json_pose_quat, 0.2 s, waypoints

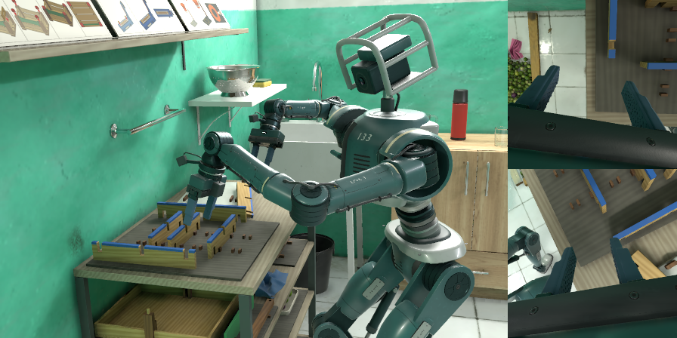R 336 -311 206, 38 40 -83, 72 -69 0, 44. L 583 50 174, 30 -8 -95, -65 -75 -14, 80. Base. Camera 720 1475 681, -19 -95 -26, -98 21 -3
{"right": {"position": [0.336, -0.311, 0.206], "rotation": [0.115, -0.879, -0.377, -0.268], "gripper": 0.044}, "left": {"position": [0.583, 0.050, 0.174], "rotation": [0.016, -0.922, 0.355, -0.156], "gripper": 0.080}, "base": [0.000, 0.000, 0.000]}

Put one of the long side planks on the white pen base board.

{"base": [0.000, 0.000, -0.112]}
